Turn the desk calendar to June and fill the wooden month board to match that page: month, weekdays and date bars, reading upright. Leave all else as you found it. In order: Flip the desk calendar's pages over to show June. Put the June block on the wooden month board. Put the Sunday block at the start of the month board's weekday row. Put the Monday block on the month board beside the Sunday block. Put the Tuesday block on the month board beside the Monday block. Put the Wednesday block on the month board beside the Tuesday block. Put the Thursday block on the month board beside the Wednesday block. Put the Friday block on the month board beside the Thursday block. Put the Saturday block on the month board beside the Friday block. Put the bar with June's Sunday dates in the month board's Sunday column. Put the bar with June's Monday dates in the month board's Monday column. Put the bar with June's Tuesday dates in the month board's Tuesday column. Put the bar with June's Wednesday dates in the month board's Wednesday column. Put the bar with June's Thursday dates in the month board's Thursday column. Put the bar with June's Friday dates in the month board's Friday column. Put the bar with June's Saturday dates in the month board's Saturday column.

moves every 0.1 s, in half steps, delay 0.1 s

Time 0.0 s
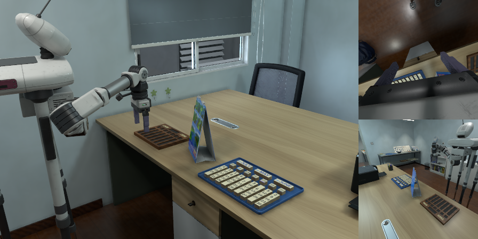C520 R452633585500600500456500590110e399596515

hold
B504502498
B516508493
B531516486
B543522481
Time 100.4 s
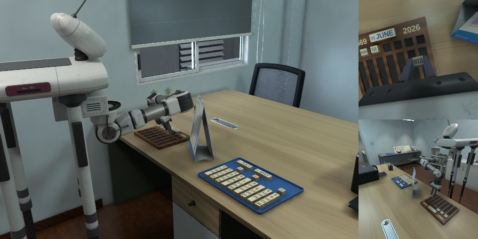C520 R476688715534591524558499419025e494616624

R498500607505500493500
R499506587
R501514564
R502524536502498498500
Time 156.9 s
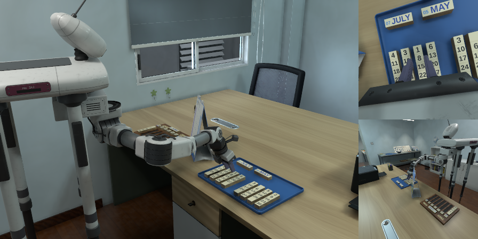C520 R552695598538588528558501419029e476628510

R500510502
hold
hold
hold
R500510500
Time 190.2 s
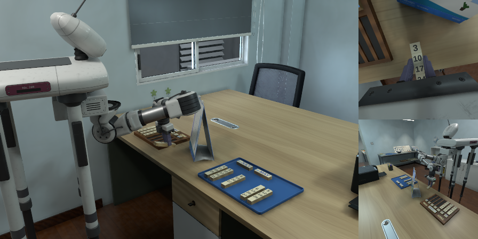C520 R473689669515598510559500419025e503605585

R465498641514500480500
R469498642514500480500
R471498644516500478500
R475498642516500480500
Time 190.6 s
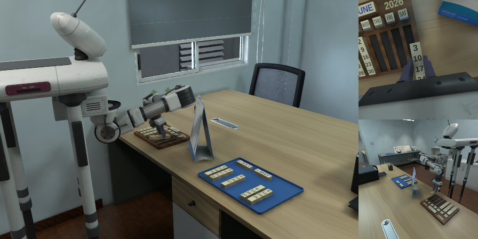C520 R466689698528594519558499419025e497607614

R478496631514500482500
R483498617510500485500
R484504596507500489500
R490512574
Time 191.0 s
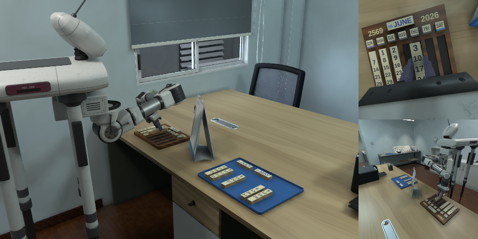C520 R460689722537589525558499419025e486611633

R497522543
R502528516502498500500
R504522502
R504514500
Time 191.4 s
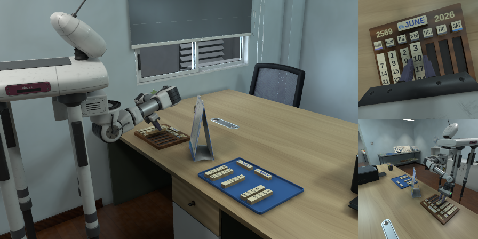C520 R459694727537589527559500419025e483615638

R502508500
hold
R500504500
hold
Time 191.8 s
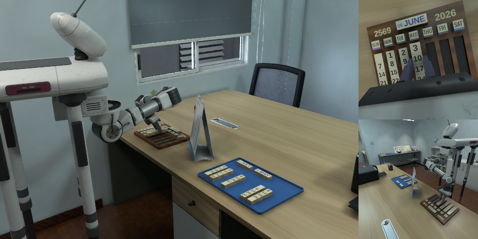C520 R460695727537589527559500419025e483615638

R500504500
hold
hold
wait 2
R500510498
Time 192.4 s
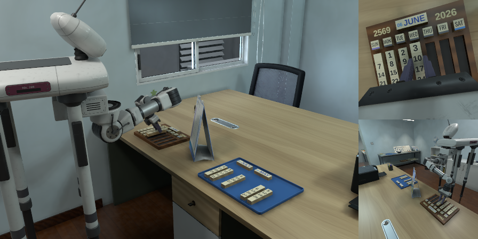C520 R460695727537589527559500419025e483616638

R500518498
R500520498
R500514500
R500512500
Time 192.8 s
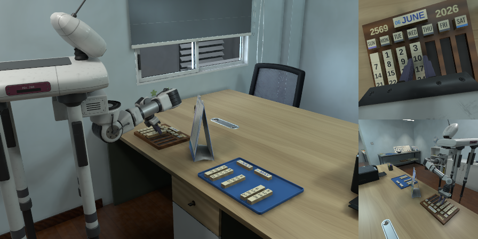C520 R460699727537589527559500419025e484618638

R500510500
R500510500
R500508500
hold
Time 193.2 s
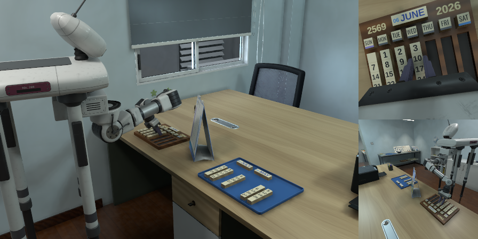C520 R460701727537589527559500419025e483619639

R500504500500500500500
hold
hold
R500500500
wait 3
R500500500500500500510
R500500500500500500504
hold
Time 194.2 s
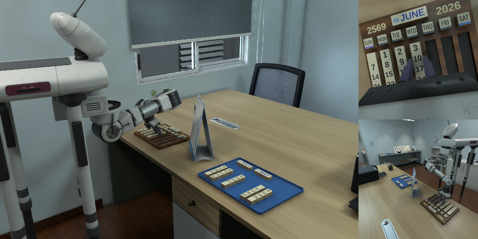C520 R460701727538589527559500419025e483619639

hold
hold
hold
R500496500
R500482500
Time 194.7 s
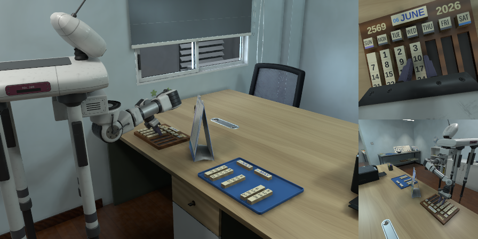C520 R460700727538589527559500419029e483619639

R501468492
R507456473
R516458444498500502500
R525466413496500504500
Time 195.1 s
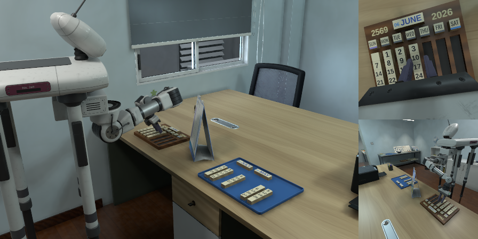C520 R461693722537589527559500419029e487613633

R532478388495500507500
R536486371493500509500
R538492365493500511500
R539496363493502511500
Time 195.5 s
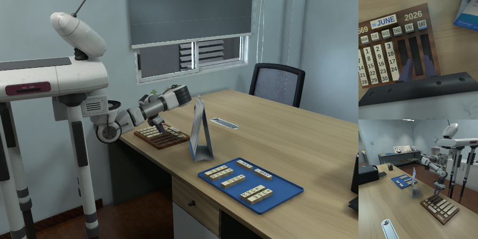C520 R468689697532592524559500419029e498607612

R542498365493502509500e530474368
R546498366491500509500
R548500366491500509500e520512349
R554500367493500509500e510526338
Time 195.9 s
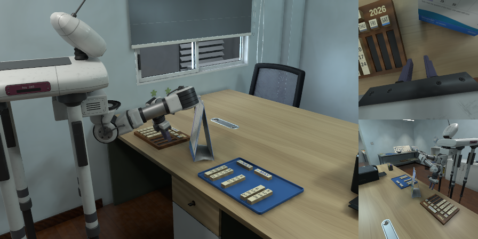C520 R478688670527594519559500419029e503604583

R558502369495500507500
R563500372496500504500
R567500376
R576500381498502502500
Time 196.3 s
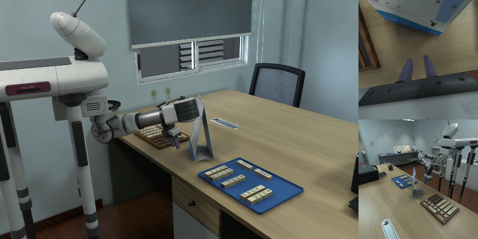C520 R490688645523596518559500419029e499606550

R584502386
R593502393502500496500
R602502404505500491500
R614502421509500487500
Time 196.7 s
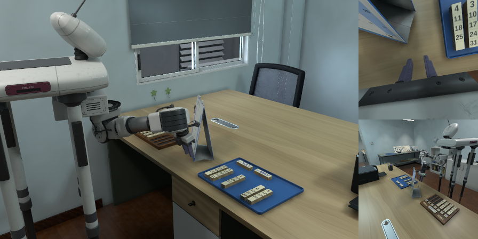C520 R509688624525595519559501419029e486607526

R620502439510500485500
R618506459510500483500
R604512475510500483500
R579524485507500487500
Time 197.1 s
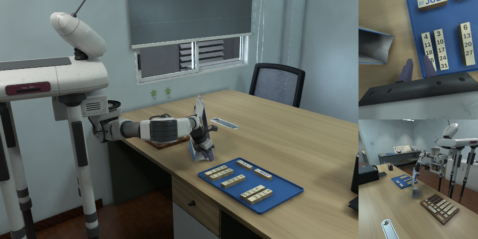C520 R533690615535590526559501419029e481613518

R553530492
R526534497502502498500
R508528501
hold
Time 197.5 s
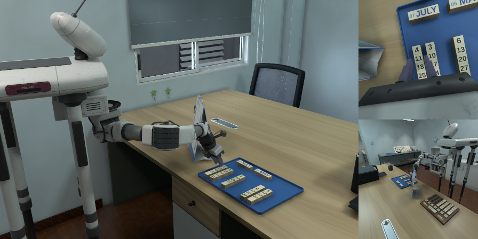C520 R540696614538588528558501419029e482618518

hold
hold
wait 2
R500512500
R500522502
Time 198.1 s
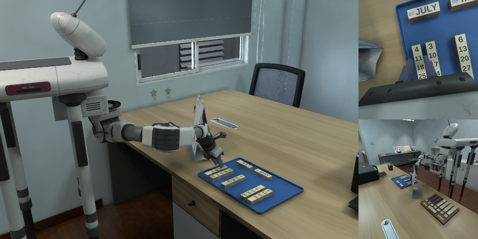C520 R540696614538588528558501419029e483619518

R502526502
R502520500
R500514500
R500510500
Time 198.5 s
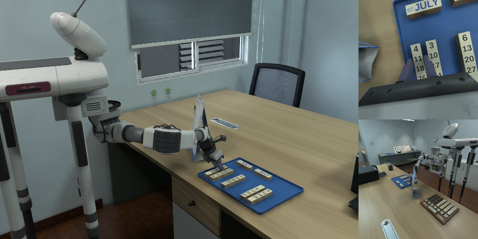C520 R540701614538588528558501419029e483622518

R500508500
R500506500e502496504
hold
hold
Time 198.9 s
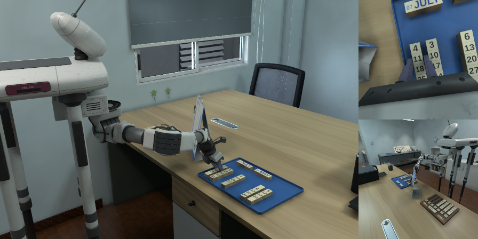C520 R540702614538588528558501419029e484622519

hold
R500500500500500500489
hold
hold
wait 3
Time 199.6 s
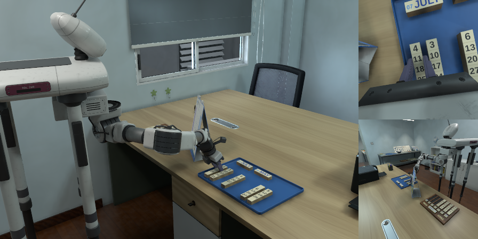C520 R540702614538588528558501419025e484622519

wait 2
R500498498500500500504
R500494498
R500486500
R498476502
R488458501498498500500
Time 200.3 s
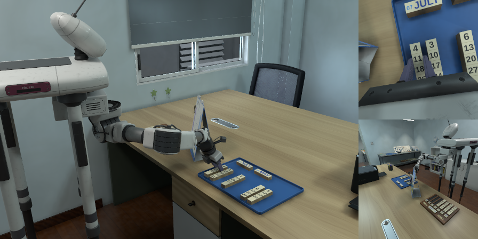C520 R540701614538588528558501419025e483620518

R470444501496498504500
R432446503490500515500
R396460507483502526500
R373478518477500533500
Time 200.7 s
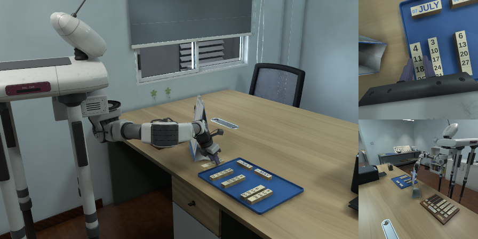C520 R530691614532592524558500419025e482610519

R365490531478500535500
R369498553479500530500
R379498574484500524500
R393500592490498515500
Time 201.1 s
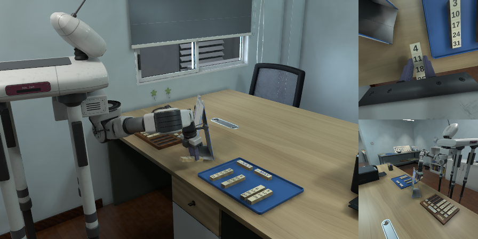C520 R504688621512599509558500419025e489603532

R405500603495500509500
R418500612498500502500
R428500616502500498500
R439500623505500493500
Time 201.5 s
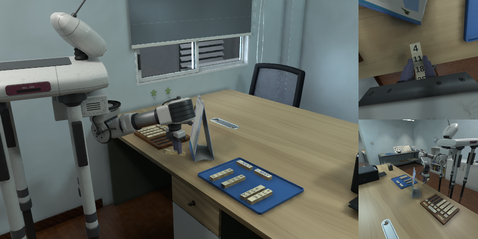C520 R485688642508600505558499419025e500603558

R446500629509500491500
R454500634513500487500
R462500635512500485500
R471500636514498480500
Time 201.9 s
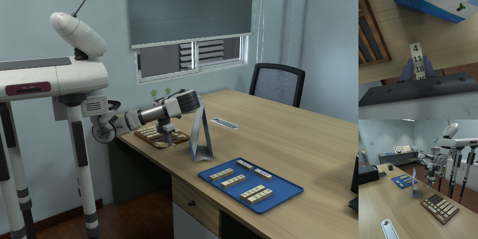C520 R474689668515598511558500419025e503603587

R475500638516498478500
R479498637516500478500
R483496635516500478500
R487496624514500480500
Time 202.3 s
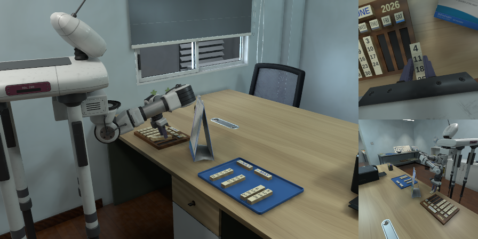C520 R469689695529594520558499419025e496605613

R490498610512500485500
R491506587509500491500
R493514565
R498522536502498498500
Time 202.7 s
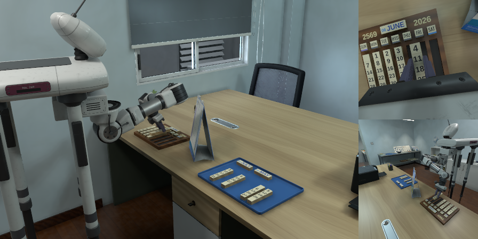C520 R466689716537589526558500419025e489609628

R502526514
R502520502
R502512500
R502508500
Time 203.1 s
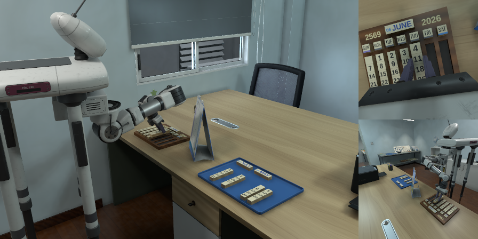C520 R465694719537589527559500419025e489612630

R502506500
R500504500
R500502500
R500502500
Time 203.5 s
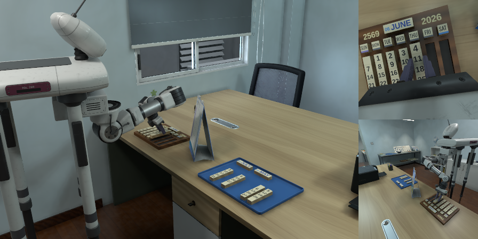C520 R466695719537589527559500419025e489613630

hold
R500502500
hold
hold
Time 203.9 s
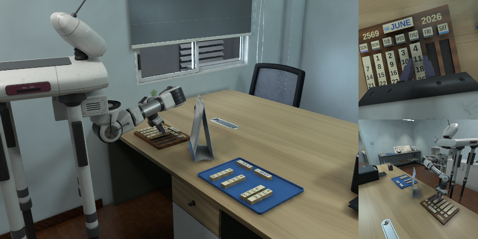C520 R466695719537589527559500419025e489613630

hold
R500508498
R500514498
R498516500
R498512500
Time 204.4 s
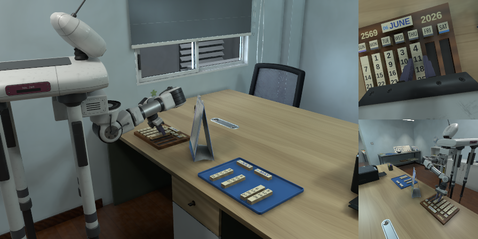C520 R466697719537589527559500419025e489614631

R500512500
R500510500
R500510500
R500508498500502498500
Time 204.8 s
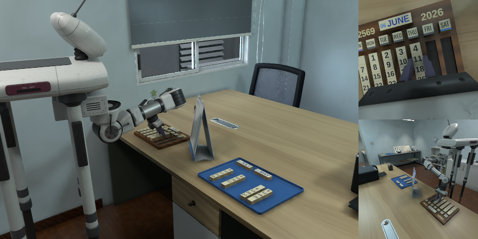C520 R465699719537589527559500419025e489615631

R500506498
R500502500500500500500
hold
hold
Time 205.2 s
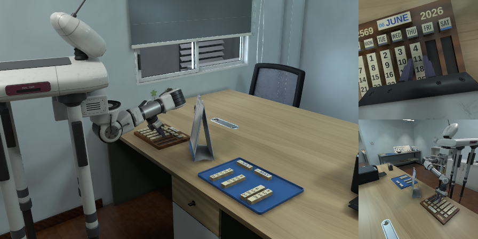C520 R465700719538588527558500419025e489616632

R500502500500500500510
R500502500500500500504
hold
hold
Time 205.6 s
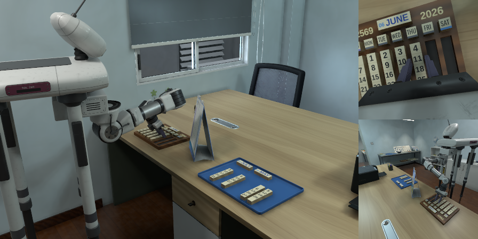C520 R465701719538588527558500419035e489616632

hold
hold
R500490500
R500476500
R503462490
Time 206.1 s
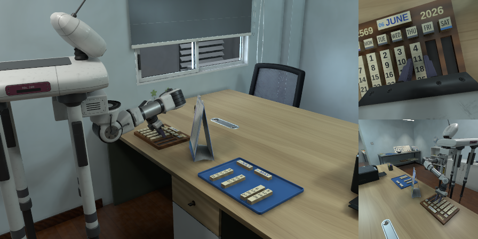C520 R465699719538589527558500419029e489615631

R507454469498500502500e511464471
R513458438e524456443
R520468405496500504500e535458418
R525482381495500509500e541464395
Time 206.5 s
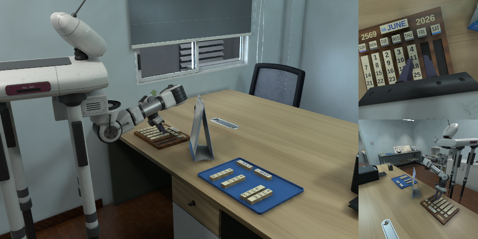C520 R467691711537589526558500419029e493607621

R530490370491500511500e542474383
R533496364491500511500e546506366
R535496363491500511500e539514359
R540498365493502511500
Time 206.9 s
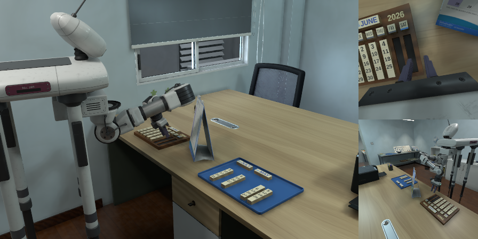C520 R474689684531593522558500419029e502606594

R544500366493502511500
R550500368493500509500
R556500371493500507500
R563500374494500505500
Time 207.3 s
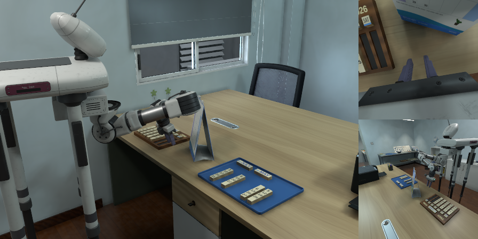C520 R484688658525595518558500419029e502603564

R569500378
R576500381
R582502386
R587502392502500498500
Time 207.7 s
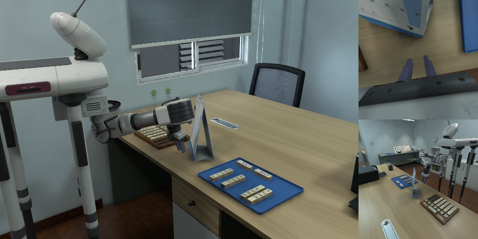C520 R498688633523596517558500419029e491603535

R591502393
R595500395502502496500
R598500399503502494500
R600500403505500491500
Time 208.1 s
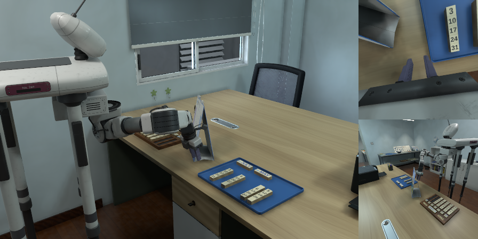C520 R517688613525595518558500418029e478605517

R600502403505500491500
R602502404503500492500
R602502406503500494500
R605500408505500491500
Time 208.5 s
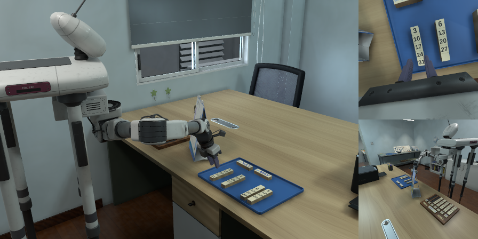C520 R538689594530593522558500419029e470610509

R602502406505500491500
R603502408505500491500
R605502410505502491500
R599504415505502493500
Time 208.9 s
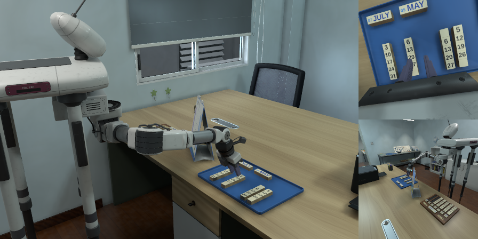C520 R560689575535590526558501419029e470619506

R590506422503500494500
R573512436
R559520451
R539528468
